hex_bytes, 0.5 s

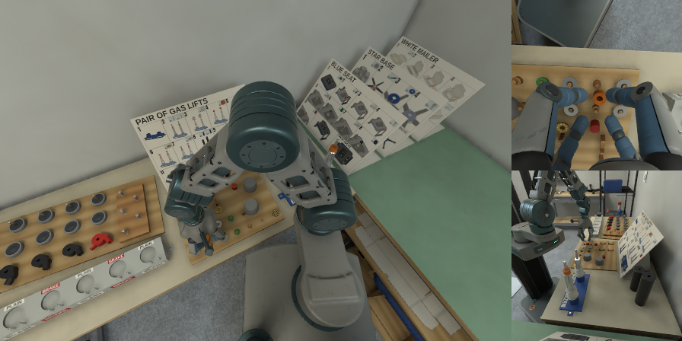R -165 717 219, 0 100 0, -96 0 27, 44, tips 0 -31 157, 31 0 157, 0 31 158, -32 0 157. Base. Head 1 57. Camera 789, 0 84 55, 100 0 0

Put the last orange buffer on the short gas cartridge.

7E88089F97FA7E4800BA2800800800800800800800800800800800800800800800800800
